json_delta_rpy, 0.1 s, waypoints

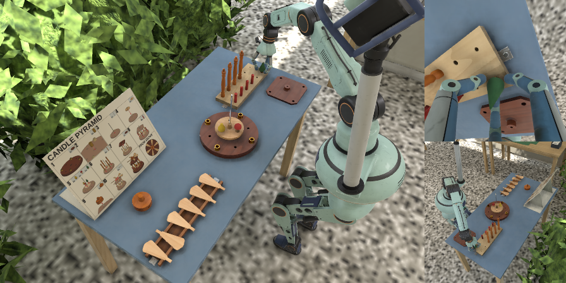R 489 -318 42, 0 17 -99, -87 -49 -9, 39, tips 0 -27 146, 24 13 147, -24 14 146. Base. Camera -79 1065 1186, 34 -55 -76, -84 -54 1

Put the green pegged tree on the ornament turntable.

{"arm": {"position": {"x": -0.1, "y": 0.3, "z": -0.3}, "grip": 0.19, "thumb": {"thumb_x": 0.0, "thumb_y": 6.2, "thumb_z": 0.0}, "index": {"index_x": -6.2, "index_y": -3.7, "index_z": 0.0}, "middle": {"middle_x": 5.3, "middle_y": -2.7, "middle_z": 0.0}}, "base": {"forward": 0.3, "left": 0.0, "turn_left": 0.0}}
